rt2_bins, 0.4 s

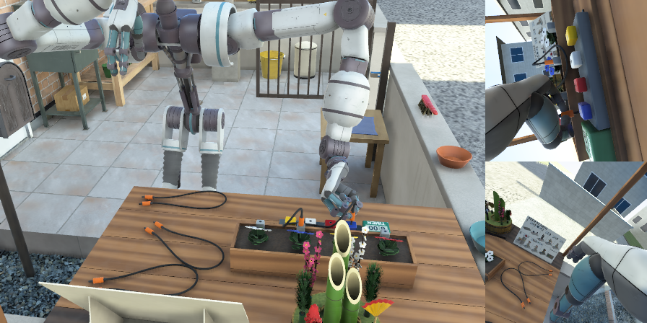R 598 69 566, 1 0 -100, 100 0 1, 119, tips 21 -14 152, 30 130 154, 6 130 155. L 571 711 104, 57 68 -46, -79 61 -7, 2, tips 26 -41 133, 27 -70 136, 9 -56 78. Camera 1709 598 926, -85 -17 -50, -19 98 -2

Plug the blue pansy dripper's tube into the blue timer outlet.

0 128 128 128 128 128 128 0 128 128 128 128 128 128 128 128 128 128 128 124 128 128 128 255 128 128 128 128 128 128 128 128 128
